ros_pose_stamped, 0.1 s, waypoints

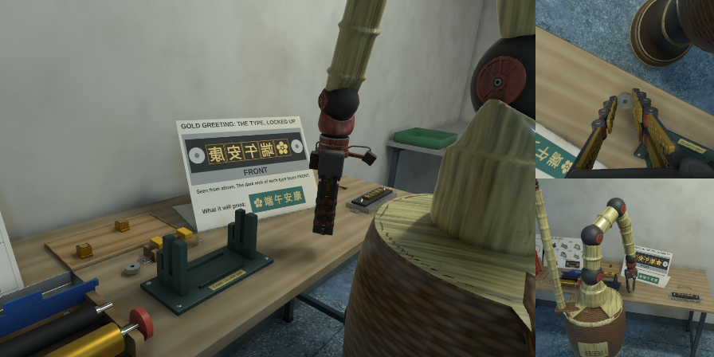R 336 -233 882, 1 0 -100, -29 96 0, 27. Base. Camera 95 528 1229, 44 -85 -30, -88 -48 6
pose: {position: {x: 0.3356, y: -0.2329, z: 0.8817}, orientation: {x: -0.147, y: 0.989, z: -0.001, w: 0.005}}
gripper: {position: 0.0271}
base: {forward: 0.0000, left: 0.0000, turn_left: 0.000}

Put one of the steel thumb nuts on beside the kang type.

pose: {position: {x: 0.3338, y: -0.3730, z: 0.8875}, orientation: {x: -0.427, y: 0.904, z: -0.001, w: 0.004}}
gripper: {position: 0.0143}
base: {forward: 0.0002, left: 0.0000, turn_left: 0.001}
